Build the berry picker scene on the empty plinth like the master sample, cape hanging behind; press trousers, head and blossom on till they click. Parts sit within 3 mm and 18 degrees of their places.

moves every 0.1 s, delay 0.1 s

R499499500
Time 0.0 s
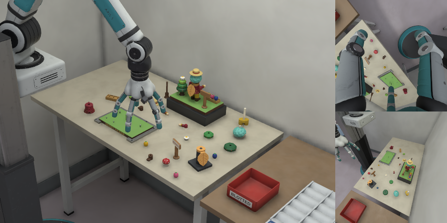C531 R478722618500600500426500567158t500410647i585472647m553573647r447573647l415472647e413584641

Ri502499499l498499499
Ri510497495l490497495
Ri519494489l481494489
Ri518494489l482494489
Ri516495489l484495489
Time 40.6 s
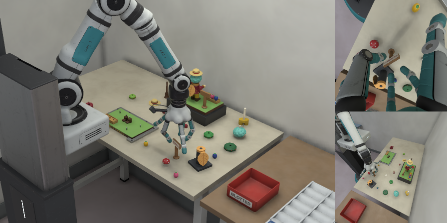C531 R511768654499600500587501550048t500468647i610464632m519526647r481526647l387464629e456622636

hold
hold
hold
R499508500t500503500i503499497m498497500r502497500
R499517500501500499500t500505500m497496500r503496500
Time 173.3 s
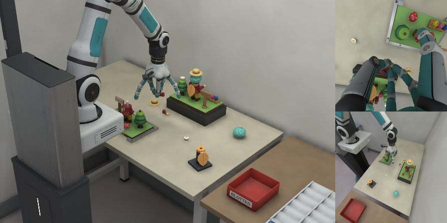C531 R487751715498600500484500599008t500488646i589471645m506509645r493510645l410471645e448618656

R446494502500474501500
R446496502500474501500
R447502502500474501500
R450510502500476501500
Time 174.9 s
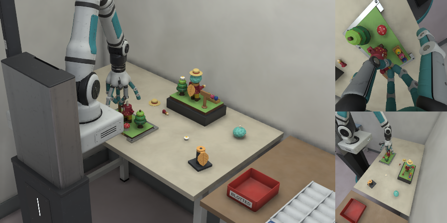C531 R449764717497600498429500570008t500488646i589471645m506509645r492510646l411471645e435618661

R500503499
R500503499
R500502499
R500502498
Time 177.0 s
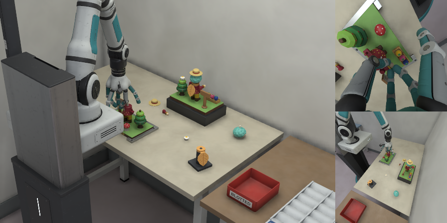C531 R449769717497600498430500571012t500485646i589471645m507511645r491512646l411471645e436620666

R498491498t500498500
R499487498i504499498r499501500l496499498
R500484498i512496493m502502501l487496492
R500489499t500499501i513495492r500501501l484495490
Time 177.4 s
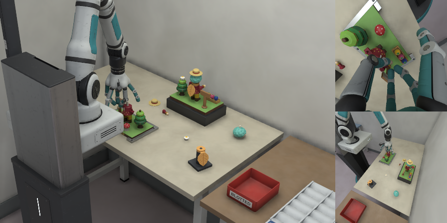C531 R448766717497600498430500571016t500483646i590471645m508512645r490513646l410471645e435619663

R500496499i513495492m502502501l483494488
Rt500499501i510496493
Ri509497493r500501500l493498494
R501498499t500498500i507498494m501502501r499501500l496499496
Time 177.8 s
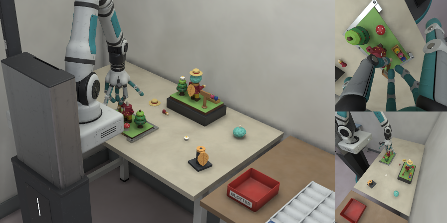C531 R448763717497600498430500571020t500482647i606465635m510514646r490514647l392465633e435618661

R501489499500501500500t500495500m503504501r497504500
R503478501500504500500t500492500m505507500r495507500
R510474505500512499500t500490500m506508500r494509500
R518475509500521499500t500489500m507509500r493510500
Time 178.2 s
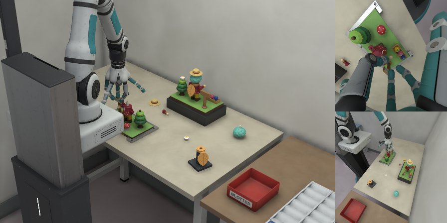C531 R449758718497600498432500573028t500477647i612464630m513518647r487518647l388464630e434616657

R523483513500527499500t500489500m507510500r493510500l499500500
R526492514499530499500t500489500m507510500r493510500
R526497514499531499500t500489500m507510500r493509500
R526499515500531499500t500491500m506508500r494508500
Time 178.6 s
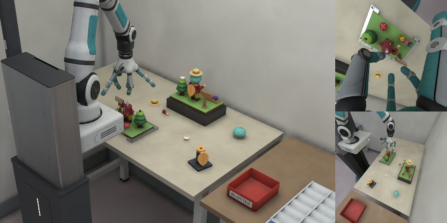C531 R458751723498600498465501594056t500463647i612463630m521529647r479529647l387463629e436616656

R526505514500531499500t500494500
R526512514500531499500
R527517514501531498500
R526520514501531498500m501501500
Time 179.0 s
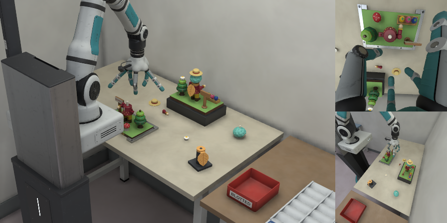C531 R470753730498600498513502599075t500454647i612463630m526536647r474537647l387464629e442620664

R526522514500531499500
R526524514500531499500
R526526514501531499500
R525527514501530499500
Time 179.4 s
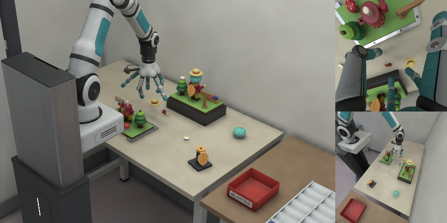C531 R482764737499600498557502582076t500454647i612463630m527537647r473537647l387464629e450628674

R521528511501525499500
R515529508501519499500
R508525504501511499500
R503519500
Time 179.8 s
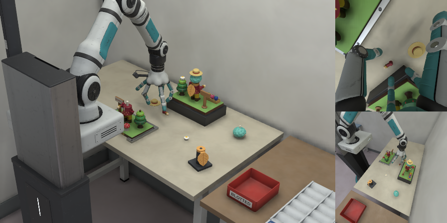C531 R491777743499600499584501554076t500454647i612463630m527537647r473537647l387464629e458639683

R500510498
hold
R500499499
hold
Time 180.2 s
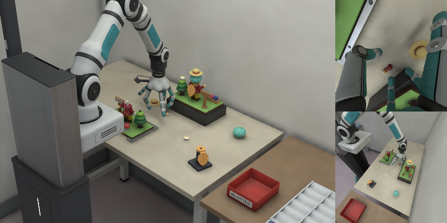C531 R491782743500600500586500551076t500454647i612463630m527537647r473537647l387464629e459642685

R500500499
R500504499
R500508499
R501510499
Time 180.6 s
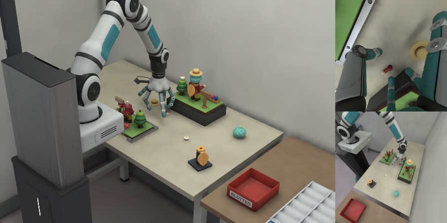C531 R492784744500600500586500551076t500454647i612463630m527537647r473537647l387464629e459643686

R501510499
R500508498
R499504498
R498501498
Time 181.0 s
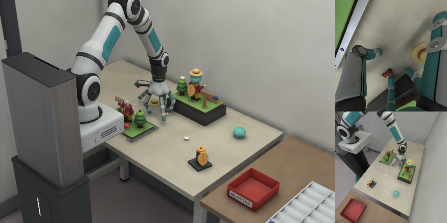C531 R492788744500600500586500551076t500454647i612463630m527537647r473537647l387464629e461646688

R497500497
R495500495
R494499494
R492499493
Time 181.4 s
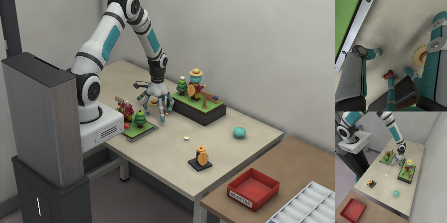C531 R490789742500600500586500551076t500454647i612463630m527537647r473537647l387464629e460645688

R491499492
R492499493
R493499494
R495499495
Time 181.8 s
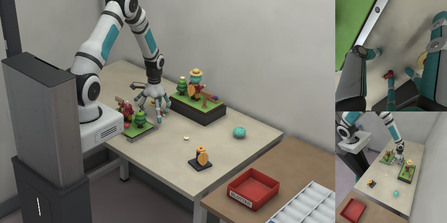C531 R486789740500600500586500551076t500454647i612463630m527537647r473537647l387464629e459644687

R496499496
R499499499
R502499500
R502499500
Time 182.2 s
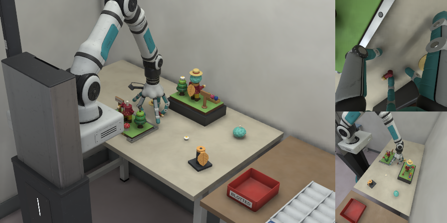C531 R485789739500600500586500551076t500454647i612463630m527537647r473537647l387464629e458643687

hold
hold
hold
R504498497t500504500m498497500r502497500
R509498496501498500500t500507500m496494500r504494500
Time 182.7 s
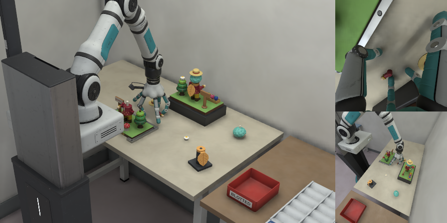C531 R486789739500600500586500551076t500454647i612463630m527537647r473537647l387464629e458643687

R510498495501497500500t500510500m494492500r506492500
R510499493500497500500t500511500m493491500r506491500
R509499492500497500500t500511500m493491500r507491500
R509499492500496500500t500511500m493490500r507490500
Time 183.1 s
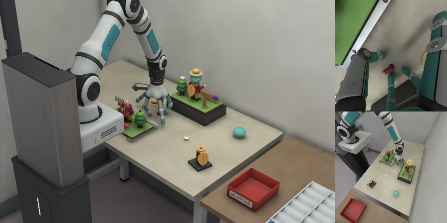C531 R490788737500600500584500555053t500466647i612463630m520528647r480528647l387464629e460643685

R509499492500496500500t500511500m493490500r507490500
R509500491500497500500t500511500m493490500r507490500
R508500491500497500500t500511500m493490500r507490500
R507500492500497500500t500511499m493490499r507490499
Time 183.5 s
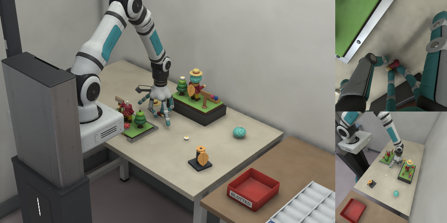C531 R494789734500600500580500559026t500480647i612463630m512517647r488517647l387464629e462643684

Rt500506499m496495499r504495499
Rt500503499m498497499r502497499
R500499499t500505497i499500501m497496497r503496497l501500501
Rt500511493i494502505m494492494r506492494l504501504
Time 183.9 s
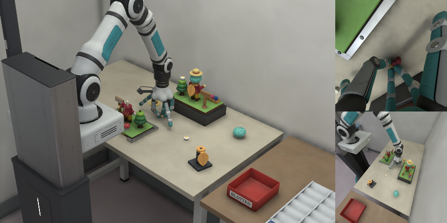C531 R496789732500600500579500561012t500486647i612463630m508512647r492511647l387464629e464643683

Rt500515491m492489492r508489492l507502506
Ri494502505l507502506
Ri494502505m493489493l506502505
Rt500513492i494502505l506502505
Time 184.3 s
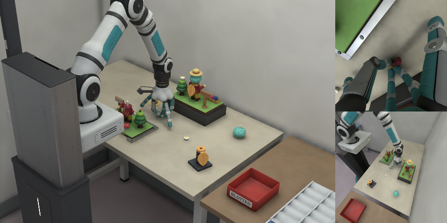C531 R496789732500600500579500561009t500488646i606465635m507511646r493511646l394466635e464643683

Ri494502504l506502505
Ri494502504
Ri494502504r506489493
Ri494502504m494489493
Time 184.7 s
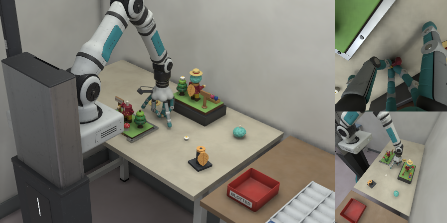C531 R496789732500600500579500561009t500488646i599468640m507511646r493511646l400468640e464643683

hold
hold
R500490499
R499478498500501500500
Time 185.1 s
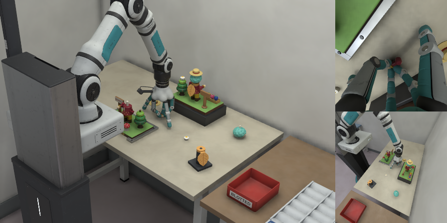C531 R496788732500600500579500561009t500488646i594469644m507511646r493511646l400468640e464643683

R493467494500507500500
R488460490500513500500
R483455487500519500500
R480454485500523500500
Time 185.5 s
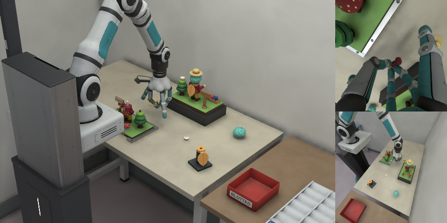C531 R492773730500600500587500549009t500488646i594469644m507511646r493511646l400468640e458633676

R476456483500526500500
R474461482500528500500
R473472481500530500500
R471483479499532501500
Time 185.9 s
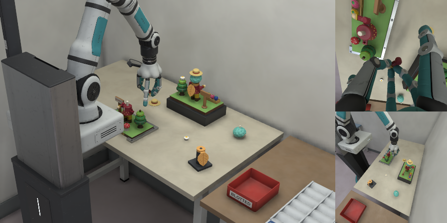C531 R481755723501600501600499510009t500488646i594469644m507511646r493511646l400468640e447620662

R471490479499533501500
R471493479500533500500
R471499479500533500500
R472506479500532501500
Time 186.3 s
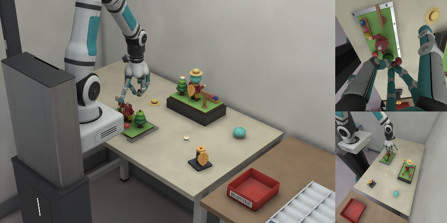C531 R468751714501600500592499460009t500488646i594469644m507511646r493511646l400468640e438615651

R478518484500526501500
R484527489500518500500m495488493
R492526494500509500500
R498519497
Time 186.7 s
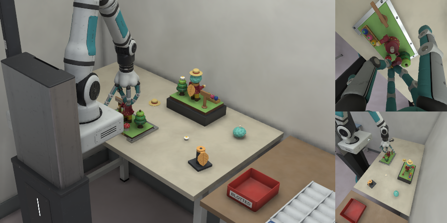C531 R459760707501600499573499431009t500488646i594469644m508511646r493510646l400468640e436614652

R501510498
hold
hold
hold
R500499499499502500500
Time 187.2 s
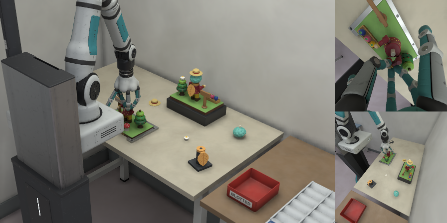C531 R459764707501600500572499431009t500488646i594469644m508511646r493510646l400468640e438616656

R502499498497505501500
R502500498497505501500
R501502499499503500500
R500503499
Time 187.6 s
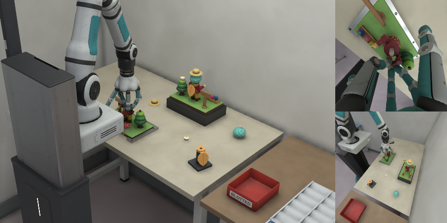C531 R459764707500600496568498427009t500488646i594469644m508511646r493510646l400468640e439617657

R500503499
R500502499r505488493
R500502499
R500502499
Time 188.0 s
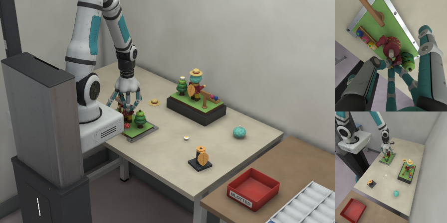C531 R459766707500600496568497427009t500488646i594469644m508511646r493510646l400468640e439617658

R501502499
R501502498
R500502498500499500500
R500503499500498500500
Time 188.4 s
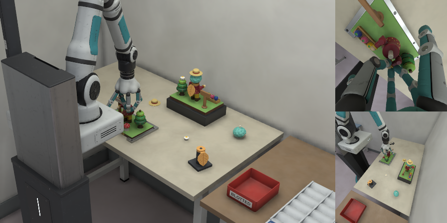C531 R460767707500600496568497427009t500488646i594469644m508511646r493510646l400468640e440618660

R500503499
R500502499
hold
hold
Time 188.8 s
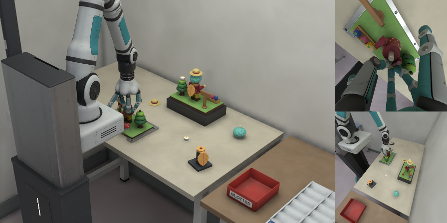C531 R460769707500600496569497428009t500488646i594469644m508511646r493510646l400468640e440619661

hold
R501500498t500507497m497494497r502494497
Rt500499500m500499500r500499500
Rm500501500r500501500
Rm501501500r500501500
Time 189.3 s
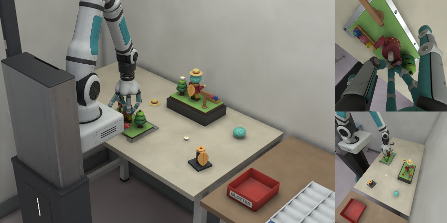C531 R460769707500600496569497428011t500487646i594469644m508511646r492511646l400468640e440619661

Rt500500499r499501499
Rt500499499m501501499
R500496498t500497500m502503500r497502500
R500491498t500497500m502502500r498502500
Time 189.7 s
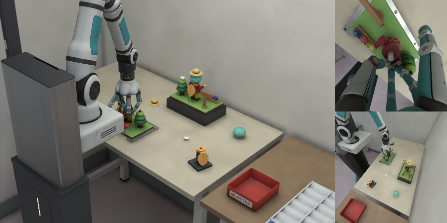C531 R460769707500600496569497428013t500486646i594469644m509512646r492512646l400468640e440619661

R500486498i503499498l498499498
R500484498t500499500i510497493l493498494
R500489498i511496492l492497494
R500496499t500499501i512496491r499501501l490497492
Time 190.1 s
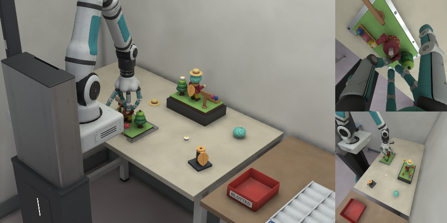C531 R460764707500600496569497428019t500483646i597468642m510514646r490514646l399467639e438616656

Ri511497492l493498494
Ri508498493m500501500l496499496
R500498499t500498500m501502500r499502500l496499496
R501488498500499500500t500495500m503505500r497504500l496499496
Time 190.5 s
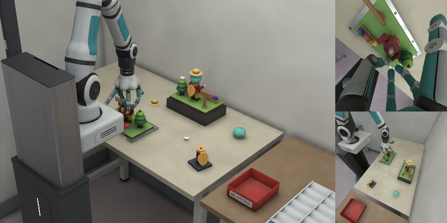C531 R460763707500600496569497428020t500482647i610464632m511514646r489515647l391465633e438616656

R503478496501498500500t500491500i502499499m505507500r495507500
R512474488501492501500t500490500m507509500r494509500
R522476480500486501500t500489500m507509500r493509500
R532485472500480501500t500489500m507510500r493510500
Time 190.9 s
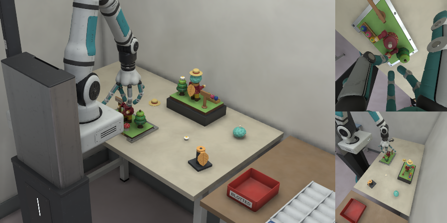C531 R462755705500600497573498432036t500473647i613463629m515521646r485521647l390465632e436613648

R537495467500476500500t500491500m505508500r494508500
R539500465500475500500t500495500
R539501465500475500500r498502500
R540502465500475500500
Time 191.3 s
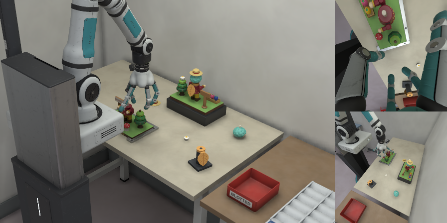C531 R478752691499600497592500461059t500462647i613463629m522530646r478531647l390465632e437612640

R540503465500474500500
R539504465500474500500
R539505465500475500500
R540506466500475500500
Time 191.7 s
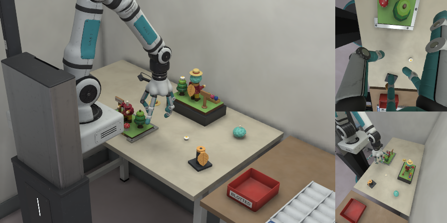C531 R495753676499600498600501499061t500462647i613463629m522531646r477531647l390465632e443613638

R539507466500475500500
R539508465500475499500
R539509465500475499500
R539510466500475499500
